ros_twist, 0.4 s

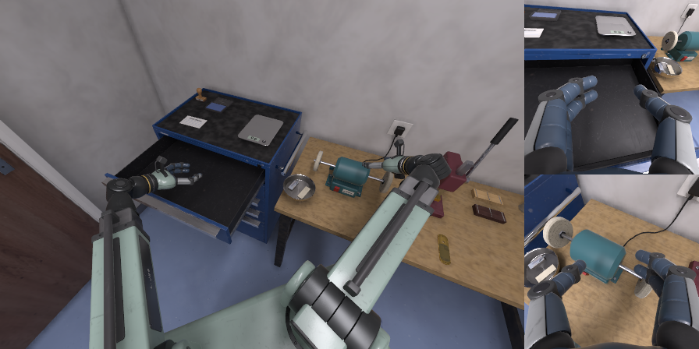R 411 -637 1048, 71 -19 -68, -23 -97 3, 70, tips 0 -46 146, 12 41 147, -12 41 147. L 617 46 1043, 49 -75 -44, -82 -56 5, 52, tips 0 41 146, 12 -28 147, -12 -28 147. Camera 33 -27 1625, 62 -22 -75, -34 -94 0

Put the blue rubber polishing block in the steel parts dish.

right_twist: {linear: {x: 0.228, y: -0.001, z: -0.014}, angular: {x: 0.29, y: 0.60, z: -0.34}}
right_gripper: {position: 0.068}
right_thumb: {thumb_x: 0.000, thumb_y: 0.003, thumb_z: 0.000}
right_index: {index_x: 0.000, index_y: 0.000, index_z: 0.000}
right_middle: {middle_x: 0.000, middle_y: -0.001, middle_z: 0.000}
left_twist: {linear: {x: -0.052, y: -0.201, z: -0.041}, angular: {x: 0.23, y: 0.47, z: 0.33}}
left_gripper: {position: 0.026}
left_thumb: {thumb_x: 0.000, thumb_y: -0.043, thumb_z: -0.002}
left_index: {index_x: 0.000, index_y: 0.009, index_z: -0.002}
left_middle: {middle_x: 0.000, middle_y: 0.009, middle_z: -0.002}
